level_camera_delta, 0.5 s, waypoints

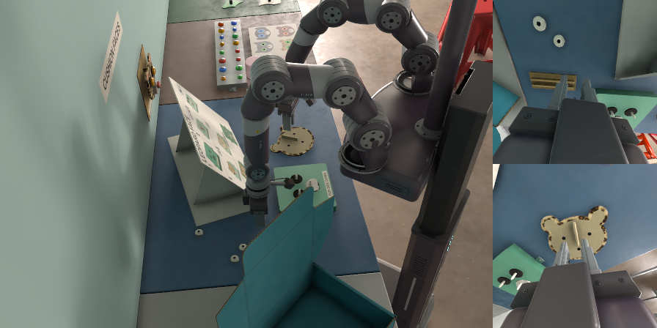R 79 1148 1365, 1 100 0, 35 0 93, 26. L -31 1142 930, 1 100 0, 4 0 100, 29. Base. Camera 1229, -5 70 71, 100 6 0

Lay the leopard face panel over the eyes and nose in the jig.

R500505500500500500500 L416522413500505501500 B500500500
